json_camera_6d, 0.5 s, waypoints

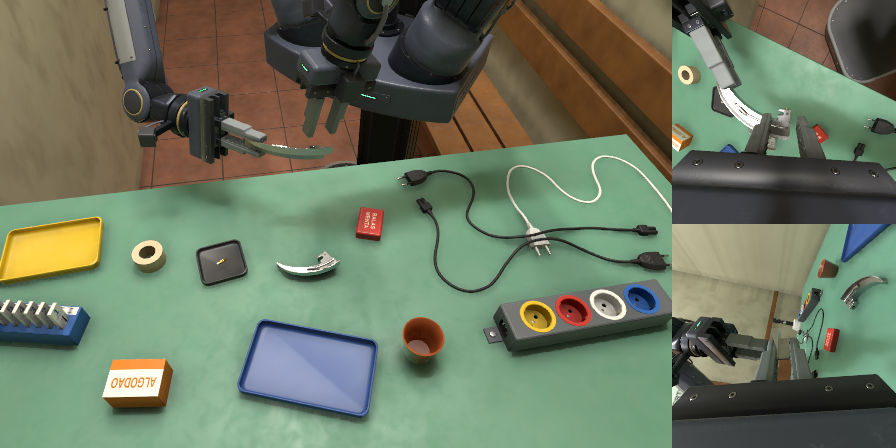R -125 -126 732, 88 37 -29, -15 80 58, 14. L -24 -152 717, -28 63 73, 83 -23 51, 31. Camera 1436, 2 -63 -77
{"right": {"position": [-0.125, -0.126, 0.732], "rotation": [-0.453, 0.468, -0.759, -0.147, 0.801, 0.581], "gripper": 0.014}, "left": {"position": [-0.024, -0.152, 0.717], "rotation": [-0.487, -0.742, 0.461, 0.829, -0.226, 0.512], "gripper": 0.031}}

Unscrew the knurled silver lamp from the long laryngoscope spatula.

{"right": {"position": [-0.125, -0.126, 0.732], "rotation": [-0.454, 0.468, -0.759, -0.145, 0.801, 0.581], "gripper": 0.000}, "left": {"position": [-0.064, -0.155, 0.708], "rotation": [-0.735, -0.633, 0.243, 0.418, -0.140, 0.897], "gripper": 0.000}}
